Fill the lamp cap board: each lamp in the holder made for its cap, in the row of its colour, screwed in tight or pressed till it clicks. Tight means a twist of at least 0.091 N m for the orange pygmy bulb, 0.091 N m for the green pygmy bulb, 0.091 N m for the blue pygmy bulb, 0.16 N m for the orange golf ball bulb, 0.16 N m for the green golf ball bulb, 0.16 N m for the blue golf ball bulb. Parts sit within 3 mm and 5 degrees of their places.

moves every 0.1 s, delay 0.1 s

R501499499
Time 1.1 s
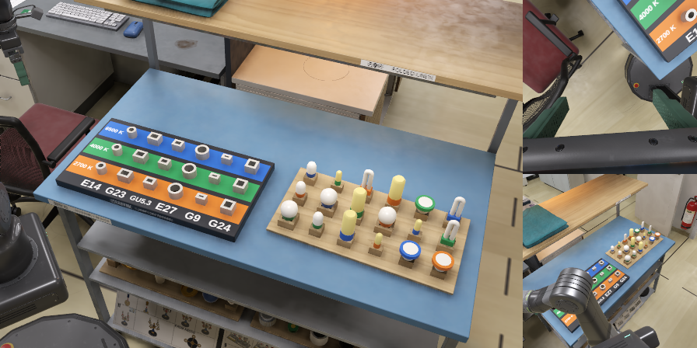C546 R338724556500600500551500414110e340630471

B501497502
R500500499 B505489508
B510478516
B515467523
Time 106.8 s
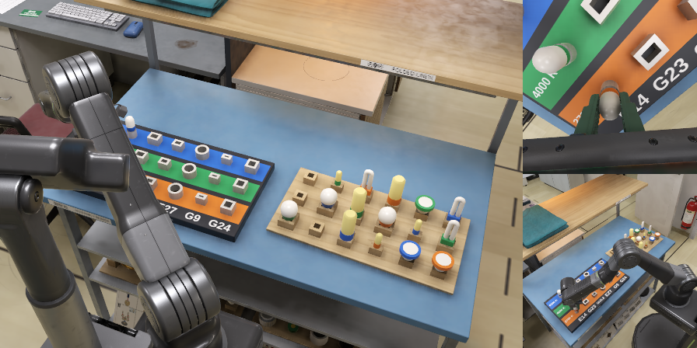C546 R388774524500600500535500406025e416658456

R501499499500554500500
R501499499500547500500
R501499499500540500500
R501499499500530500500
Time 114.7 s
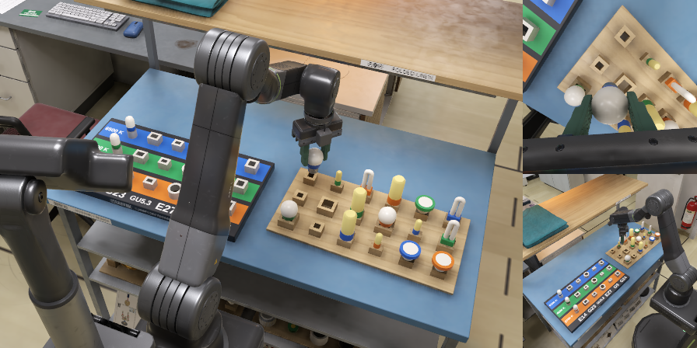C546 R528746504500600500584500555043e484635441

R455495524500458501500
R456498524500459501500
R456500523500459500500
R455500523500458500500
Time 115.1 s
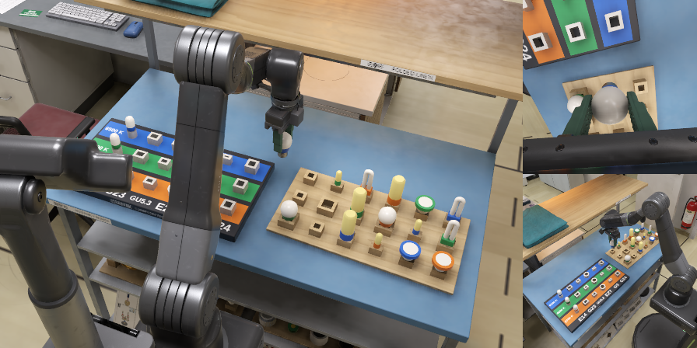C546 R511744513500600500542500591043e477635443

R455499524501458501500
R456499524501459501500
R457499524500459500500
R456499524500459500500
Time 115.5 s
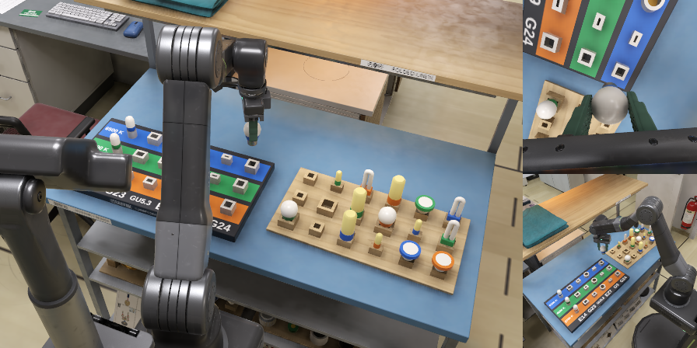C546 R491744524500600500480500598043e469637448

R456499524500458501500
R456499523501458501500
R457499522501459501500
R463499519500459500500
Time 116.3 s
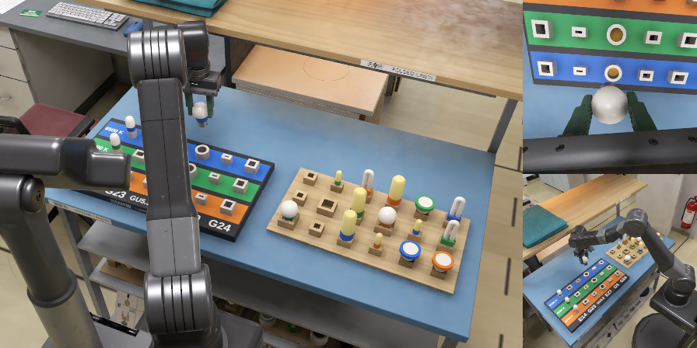C546 R458744541500600500401500515043e454646458

hold
hold
hold
hold
hold
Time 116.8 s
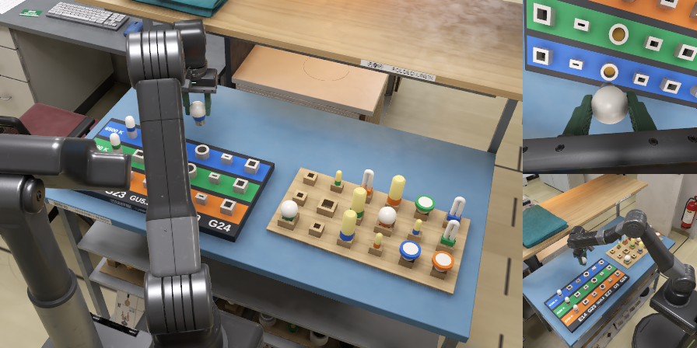C546 R456745542500600500400500503043e453646458

R502498498
hold
R502499498
hold
hold
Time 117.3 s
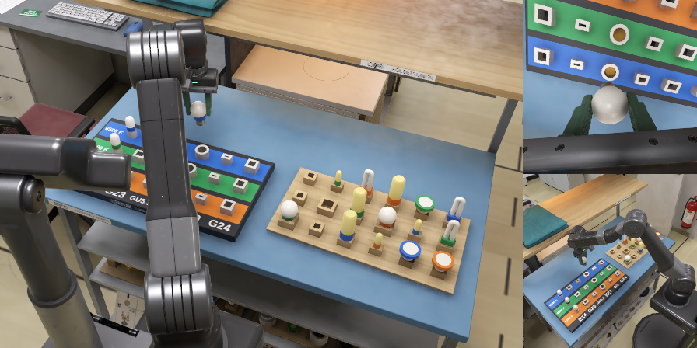C546 R457744542500600500400500504043e453646458

R500511498500500504500
R499525498500500508500
R500537499
R500541499
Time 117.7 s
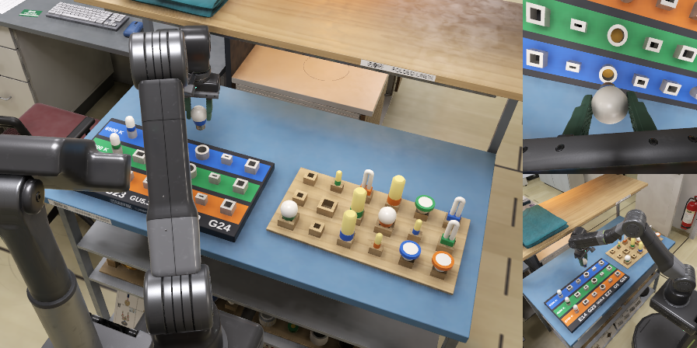C546 R457752542494600499400494504043e454649462

R500532498
R500518498
R501509498
R501505499
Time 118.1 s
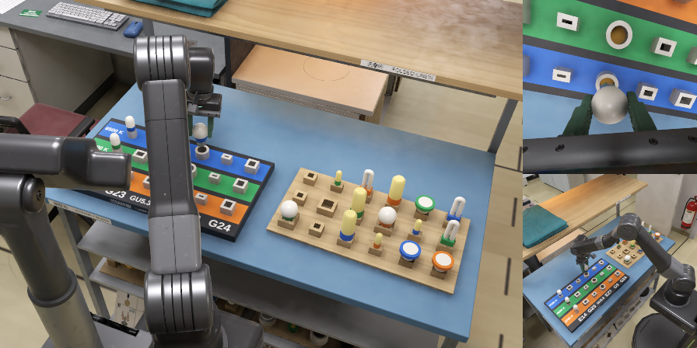C546 R456764542493600499400493504043e454653466

hold
hold
hold
R500500499
R501501499
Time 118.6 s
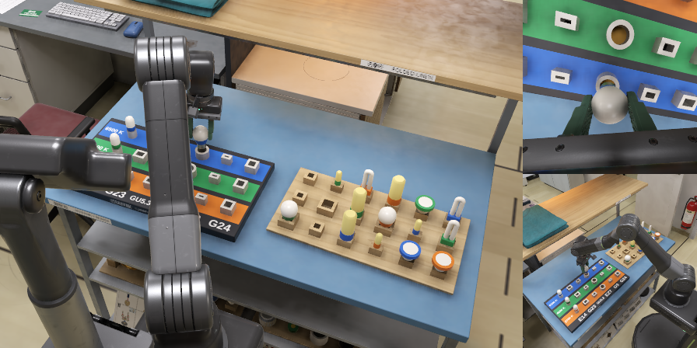C546 R456766542493600499400494504043e454654466

R501502499
R501502499
R500502499
R500503498
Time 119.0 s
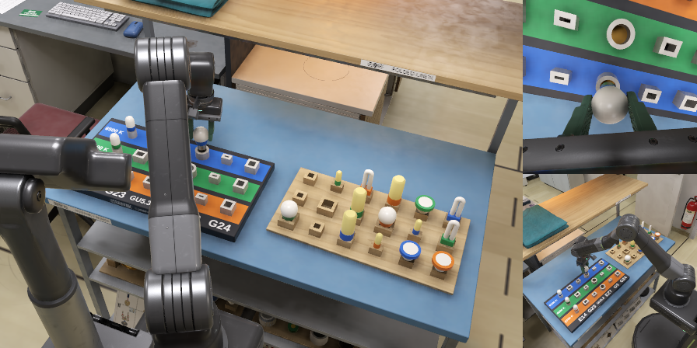C546 R457767542493600499400494504043e454654467

R500505498
R501506499
hold
hold
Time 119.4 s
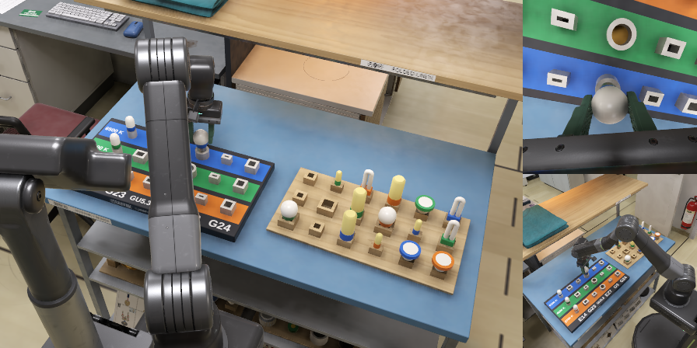C546 R456769542494600499400494504043e454655468

hold
hold
R500503499
R500506499
R500505499
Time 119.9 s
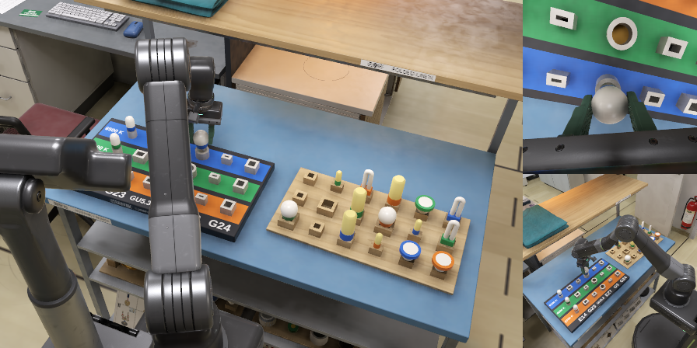C546 R456770542493600499400494504043e454656468

hold
hold
R500501499500500500516
hold
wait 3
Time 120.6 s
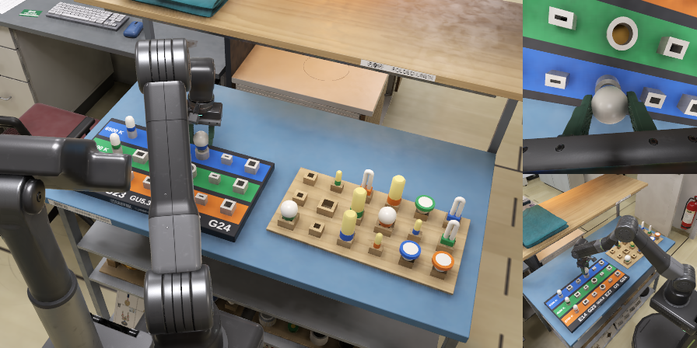C546 R456771542493600499400493504047e454656468

hold
R501499498500500498500
R502500498501500495500
R501500498501500494500
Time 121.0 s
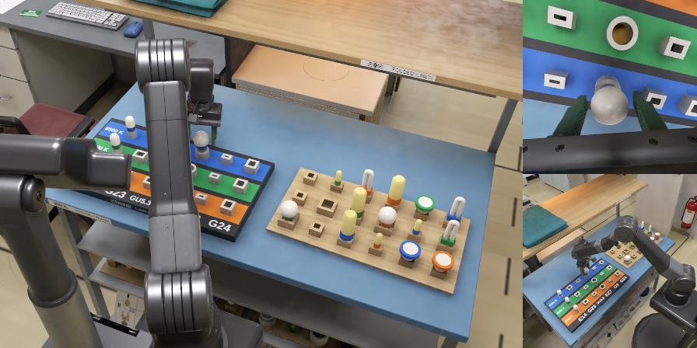C546 R457771542496600499400496504059e453656468

hold
hold
hold
R501498499500500500494
R501497499500500500478
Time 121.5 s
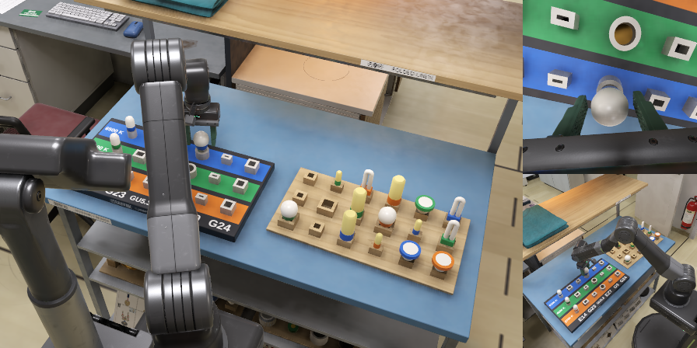C546 R457771542500600500400500504059e452656468

hold
R500498499
hold
R501499499500504500500
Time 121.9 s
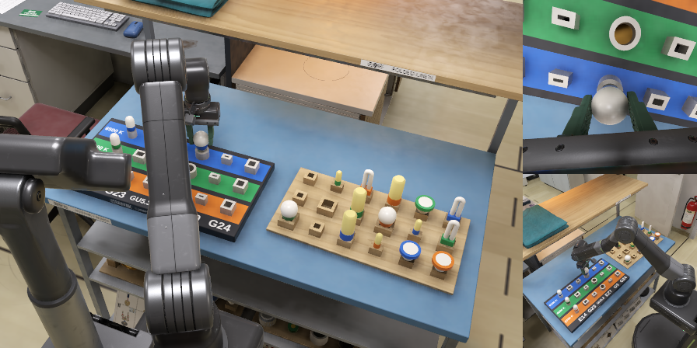C546 R457771542500600500400500504043e452656468

R501499499500523500500
R501499499500544500500
R501499499500553500490
R501499499500555500500
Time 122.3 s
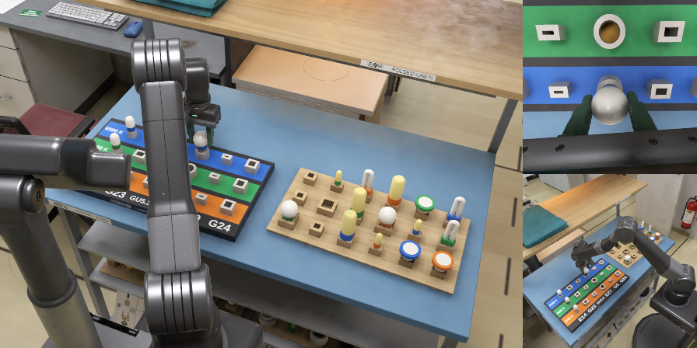C546 R457771542500600500407500537043e452656468

R501499499500555500500
R501499499500555500500
R501499499500555500500
R501499499500556500500
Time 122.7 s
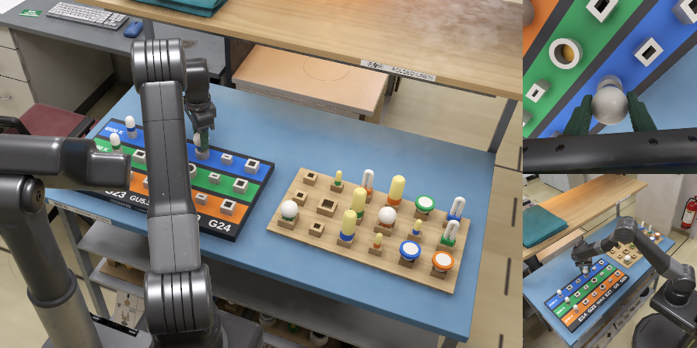C546 R457771542500600500475500597043e452656468

R501499499500556500500
R501499499500555500500
R501499499500555500500
R501499499500555500500
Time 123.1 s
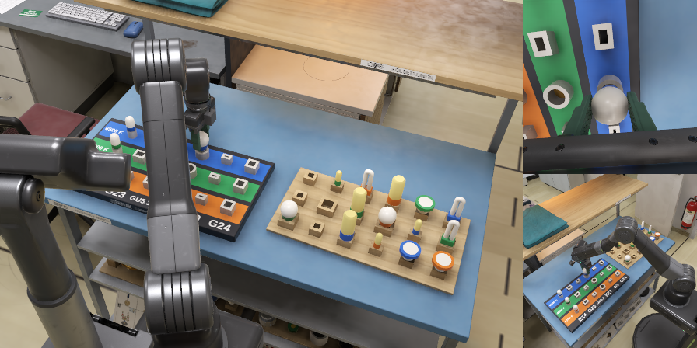C546 R457771542500600500546500589043e452656468

R501499498500555500500
R501499498500555500500
R501499498500555500500
R501499498500555500500
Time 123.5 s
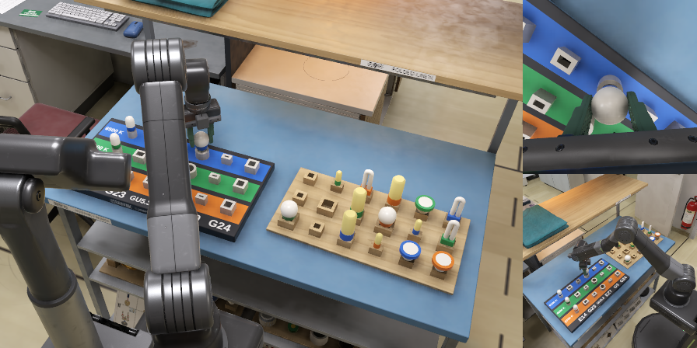C546 R457771542500600500597500525043e452656468

R501499498500555500500
R501499498500555500500
R500499498500555500500
R500499499500555500500
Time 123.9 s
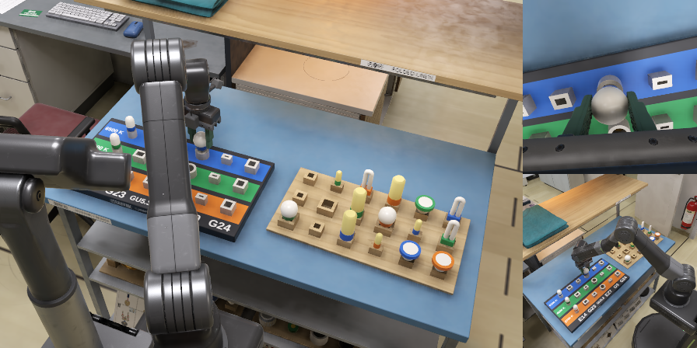C546 R457771542500600500584500445043e452656468

R500499499500555500500
R501499499500551500510
R501499499500531500500
hold
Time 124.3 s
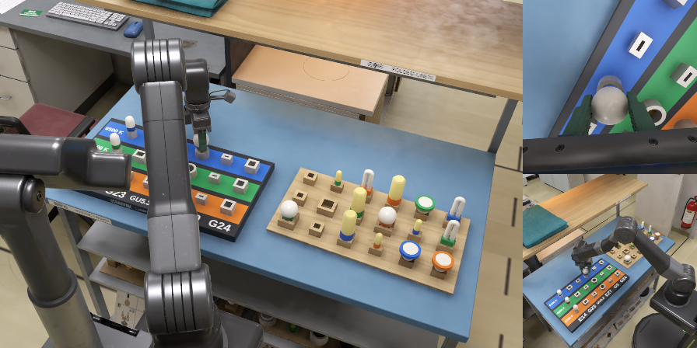C546 R457772542500600500518500402043e452657468

hold
R500499498
R500499498
hold
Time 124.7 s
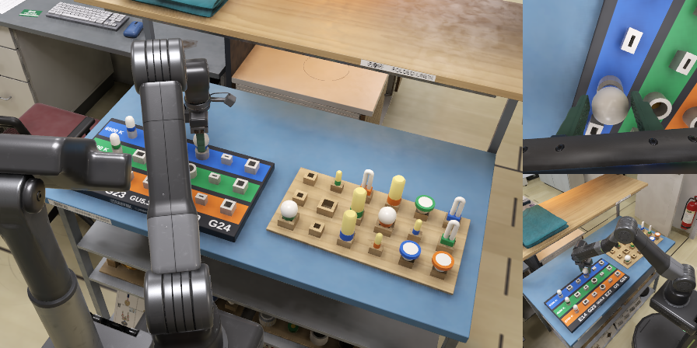C546 R457772542500600500509500400053e452656468

hold
hold
R500499499500477501500
R500499499500454501500
R501499499500447500500
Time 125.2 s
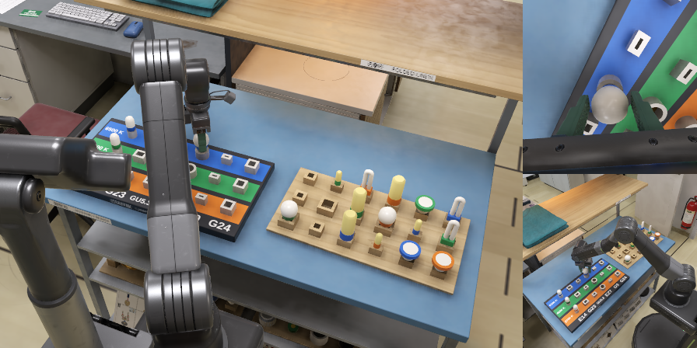C546 R457771542500600500533500406053e452656468

R501499499500446500500
R500499499500446500500
R501499498500446500500
R501499498500446500500
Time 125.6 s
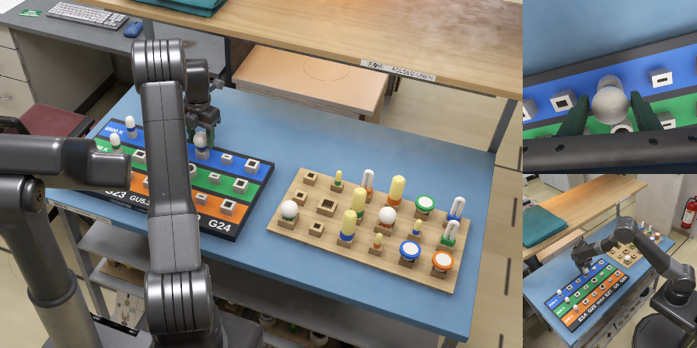C546 R457771542500600500591500459053e452657468

R501499499501446500500
R500499499501446500500
R500499499500446500500
R500499499500446500500
